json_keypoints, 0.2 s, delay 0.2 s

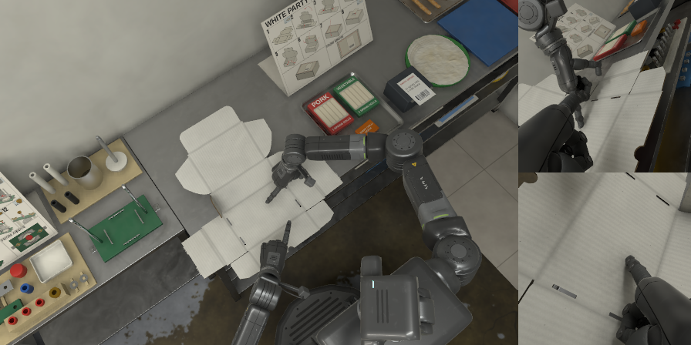R 501 -147 844, -7 -45 -89, 15 88 -46, 67, tips 15 16 107, 28 152 84, 6 44 75, -10 40 66, -21 39 60. L 331 38 865, 19 -20 -96, -67 69 -27, 62, tips 16 -16 107, 27 -143 97, 6 -43 74, -10 -40 66, -22 -39 60. Base. Camera 51 235 2261, 36 -20 -91, -58 -81 -5
{"right": {"points": [509.2, -93.1, 950.6, 494.5, -185.5, 863.7, 507.2, -109.0, 823.9], "thumb": [15.4, 15.8, 106.9], "index": [28.3, 152.2, 84.3], "middle": [6.3, 43.7, 74.5], "ring": [-9.9, 40.2, 66.1], "little": [-21.4, 39.2, 60.0]}, "left": {"points": [308.3, 61.6, 980.2, 303.7, 66.5, 853.5, 358.6, 9.3, 876.1], "thumb": [15.8, -15.7, 107.0], "index": [27.0, -143.0, 96.7], "middle": [6.2, -43.5, 74.3], "ring": [-9.8, -40.2, 66.2], "little": [-21.7, -38.9, 59.6]}, "base": [0.0, 0.0, 0.000]}

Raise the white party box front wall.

{"right": {"points": [506.6, -87.7, 933.8, 491.7, -180.9, 851.5, 501.5, -120.8, 813.1], "thumb": [15.5, 15.3, 106.5], "index": [26.3, 143.2, 97.2], "middle": [6.3, 43.7, 74.8], "ring": [-9.9, 40.3, 66.5], "little": [-21.0, 38.4, 60.0]}, "left": {"points": [303.0, 64.6, 954.3, 315.4, 52.0, 832.6, 350.1, 15.8, 851.7], "thumb": [15.8, -15.5, 107.6], "index": [14.8, -83.8, 116.6], "middle": [6.2, -43.9, 74.1], "ring": [-9.9, -40.6, 65.8], "little": [-21.4, -38.9, 59.9]}, "base": [0.0, 0.1, 0.000]}
